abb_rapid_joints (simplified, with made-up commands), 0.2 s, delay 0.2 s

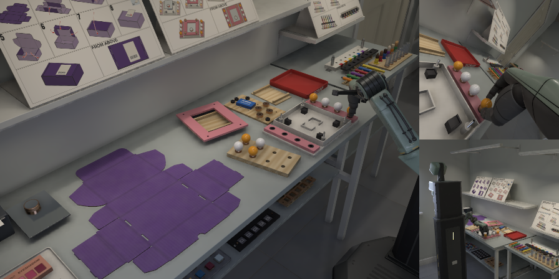R joints 89 -2 135 -45 -98 40, -60 -408 861, -24 -14 -96, -83 -48 27, 11, tips 20 35 148, 21 76 150, 8 54 76, -13 51 67. Torso joints 534. Base. Camera 1216 152 1623, -57 -59 -57, -71 71 -2
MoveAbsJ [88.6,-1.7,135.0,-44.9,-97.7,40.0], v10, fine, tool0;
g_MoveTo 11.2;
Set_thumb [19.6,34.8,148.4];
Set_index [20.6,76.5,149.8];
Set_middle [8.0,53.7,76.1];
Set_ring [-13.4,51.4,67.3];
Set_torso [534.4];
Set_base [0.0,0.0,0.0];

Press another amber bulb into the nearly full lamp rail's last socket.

MoveAbsJ [88.6,-2.0,134.7,-44.8,-97.3,40.4], v20, fine, tool0;
g_MoveTo 0.0;
Set_thumb [23.8,61.8,139.3];
Set_index [25.6,50.5,140.8];
Set_middle [8.0,53.7,76.0];
Set_ring [-13.4,50.6,67.9];
Set_base [-0.1,0.0,0.0];
